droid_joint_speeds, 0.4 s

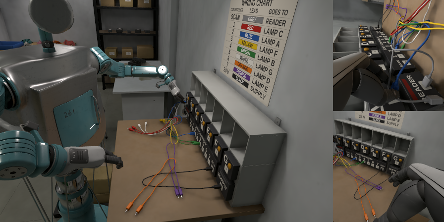R joints 69 83 -64 129 111 -46 10, 362 -199 296, -24 46 -85, 82 57 8, 96, tips 15 -12 123, 21 106 124, 4 106 125. L joints -34 57 44 90 -74 53 71, 377 603 161, 56 34 -76, -51 86 0, 0, tips 16 -36 125, 17 -58 125, 7 -45 63. Torso joints 357. Base. Camera 683 -537 692, -30 84 -46, 93 36 3

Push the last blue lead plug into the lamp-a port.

[0.00, -0.01, 0.00, 0.00, -0.01, 0.00, 0.01, 0.00, 0.000, 0.000, 0.000, 0.000, 0.000, 0.000, 0.000, 0.000, 0.000, 0.11, 0.08, -0.10, -0.14, 0.05, 0.01, -0.06, 1.00, 0.005, -0.021, -0.015, 0.007, 0.020, -0.015, 0.000, 0.000, -0.003, 0.000, 0.000, 0.000, 0.000]
